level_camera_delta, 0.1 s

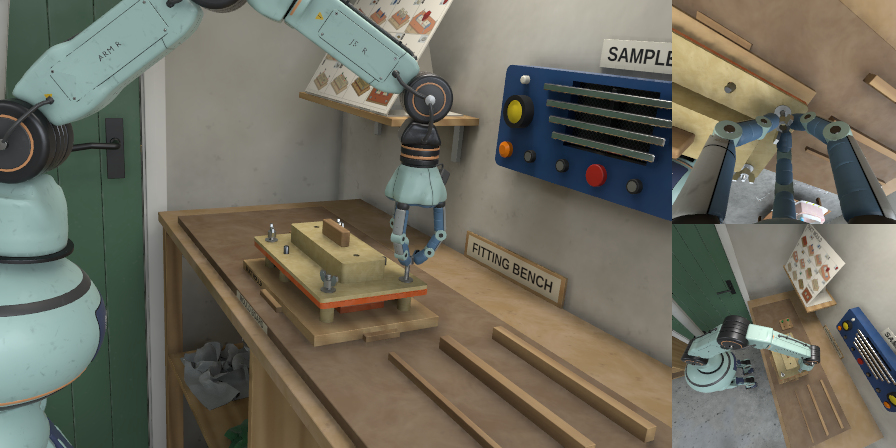R 139 345 1001, 0 100 0, 43 0 -90, 11, tips 0 -15 147, 12 7 146, -11 7 146. Base. Camera 475, 2 29 96, 100 -6 0

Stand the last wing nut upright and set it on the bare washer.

R498504498500500500489t500510496i494491495m505493496 B500500500
